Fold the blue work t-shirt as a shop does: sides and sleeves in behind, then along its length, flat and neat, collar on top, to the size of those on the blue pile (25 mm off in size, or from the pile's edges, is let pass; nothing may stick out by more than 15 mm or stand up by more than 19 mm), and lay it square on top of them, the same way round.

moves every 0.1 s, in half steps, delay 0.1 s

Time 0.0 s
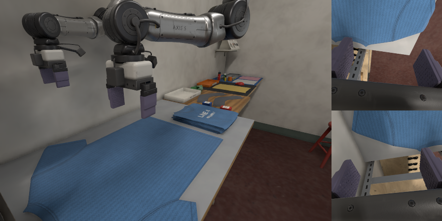C522 R406534393500600500581500442094e432477469 L482538342500600500581500442094e548485390

hold
R501502501
R507506504500496500500
R518512510500488500500e511510511
R531520517500482500500e521518518
R544530524500476497500e527526527
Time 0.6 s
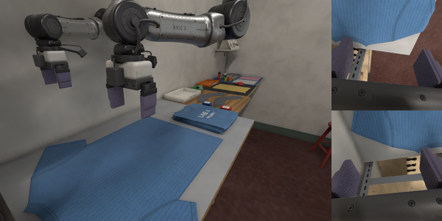C522 R408535394500600500584500445094e433478471 L482538342500600500581500442094e548485390

R552536532500468497500e533530535
R561538541500462500500e541532544
R571540548499458499500e551532551
R578540555500454497500e558534558
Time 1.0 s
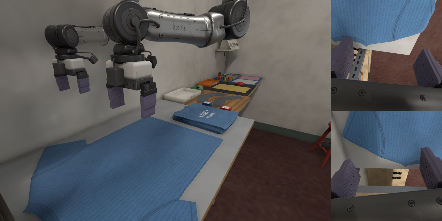C522 R419542400501600500594499466094e441484478 L482538342500600500581500442094e548485390

R584538561499452499500e562532565
R587532566499450499500e567528572
R587526575499448499500e571522576
R584520577497450497500e574516579
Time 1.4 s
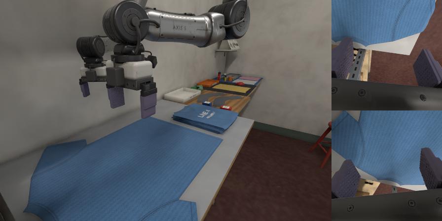C522 R437550413503600500600497502094e454491492 L482538342500600500581500442094e548485390

R582514579497450500500e577508582
R577506579497450500500e575502580
R572498580499452501500e574494579
R564492578499456501500e572488575
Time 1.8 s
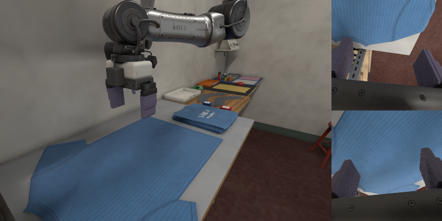C522 R455553431504600499592497539094e471493510 L482538342500600500581500442094e548485390

R557488573499460501500e568482570
R550484569500464503500e562478565
R543480565501466504500e555476558
R536480555501470501500e547476549
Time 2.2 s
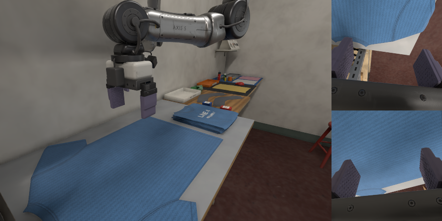C522 R468550447502600498576499565094e485489526 L482538342500600500581500442094e548485390

R527482547501476501500e540476539
R520484537501482501500e533480532
R514488528501486501500e524484524
R510492518501490501500e516490515
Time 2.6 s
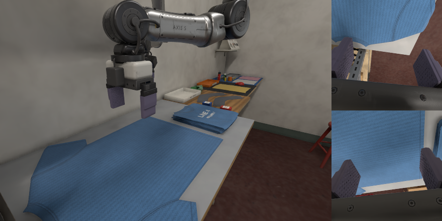C522 R474546458501600499562500579094e494484535 L482538342500600500581500442094e548485390

hold
R501500501
hold
hold
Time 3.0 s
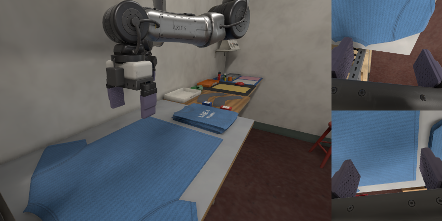C522 R475545460500600500558500581094e496483537 L482538342500600500581500442094e548485390

L501502501
L508506503500496500500
L520512506500492500500
L535522510500486500500e533516513
L551530517500480500500e548522520
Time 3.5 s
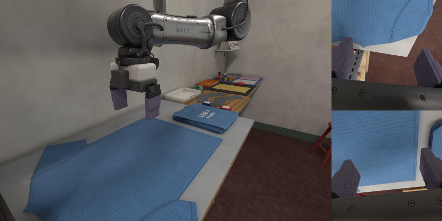C522 R475545460500600500558500581094e496483537 L485540343500600500584500445094e549486392

L567536524499474499500e561528529
L576538531499470499500e571530537
L586540538500468500500e582528542
L596538545499464501500e594524548
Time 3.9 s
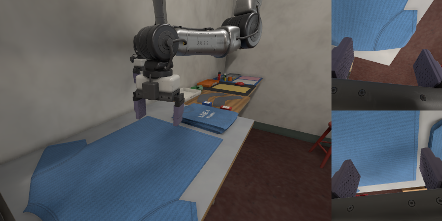C522 R475545460500600500558500581094e496483537 L500548349501600499593499463094e562492397

L606534552497462500500e602520553
L609528558499462499500e606512558
L611520565499462499500e609504558
L608512570499464499500e611494559
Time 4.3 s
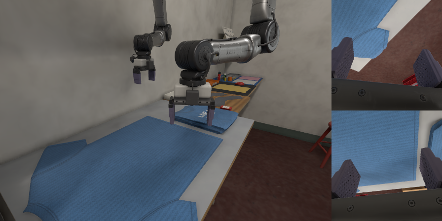C522 R475545460500600500558500581094e496483537 L523554360501600498600499491094e584496409

L602502573499466499500e609486558
L596494573500466500500e605478556
L589486572500468500500e599470551
L581480569501472501500e592464546
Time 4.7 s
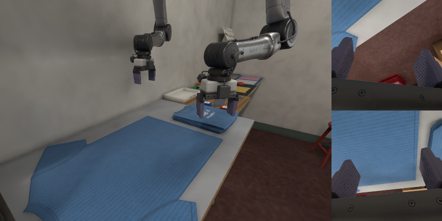C522 R475545460500600500558500581094e496483537 L545554376502600498598499517094e608494422

L568476565501476501500e582462539
L558476558501480501500e569464532
L547476549501482501500e558466527
L536478541503486503500e545470520
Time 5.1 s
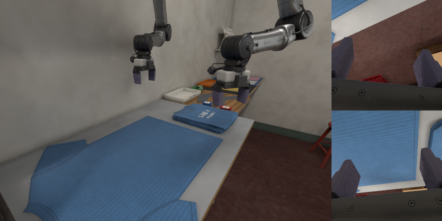C522 R475545460500600500558500581094e496483537 L560549390501600498594500534094e626486431

L526482531503490500500e534476514
L517488520503492500500e521484507
L507494510
L503498503
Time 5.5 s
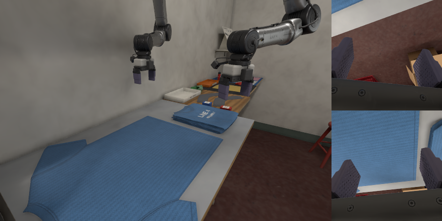C522 R475545460500600500558500581094e496483537 L565545396500600500591500541094e634480434

hold
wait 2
B506500500
B516500500
B529500500
